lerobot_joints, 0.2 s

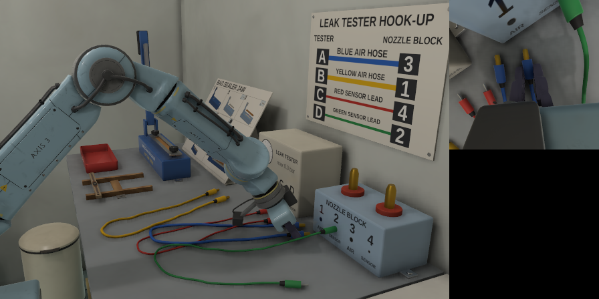R joints -6 38 -8 93 -25 21 33, 709 -22 15, 52 -17 -84, -33 -95 -1, 13. Torso joints 354. Base. Camera 251 -716 432, 38 89 -27, 92 -39 0
{"j1.pos": -6.4, "j2.pos": 38.3, "j3.pos": -7.8, "j4.pos": 93.3, "j5.pos": -25.2, "j6.pos": 21.0, "j7.pos": 32.8, "grip.pos": 19, "t1.pos": 353.5, "forward.pos": 0.0, "left.pos": 0.0, "turn_left.pos": 0.0}

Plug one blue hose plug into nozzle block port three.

{"j1.pos": -5.9, "j2.pos": 37.1, "j3.pos": -7.0, "j4.pos": 93.2, "j5.pos": -25.3, "j6.pos": 22.2, "j7.pos": 31.4, "grip.pos": 0, "t1.pos": 353.6, "forward.pos": 0.0, "left.pos": 0.0, "turn_left.pos": 0.0}
